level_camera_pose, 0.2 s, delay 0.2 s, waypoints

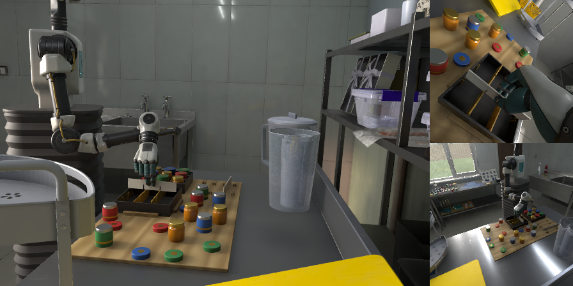R -206 368 1230, 5 100 -4, 3 -4 -100, 0, tips 16 41 124, 21 55 125, 5 52 123, -10 40 66, -22 39 59. Base. Camera 1253, 1 18 98, 100 -3 0
R448592557505600496503496400000t500500500i500500500m500500500r500500500l500500500 B500500500

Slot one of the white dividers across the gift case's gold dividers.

R449593557507600496504496400000t500514495i499493498m500494497l501500500
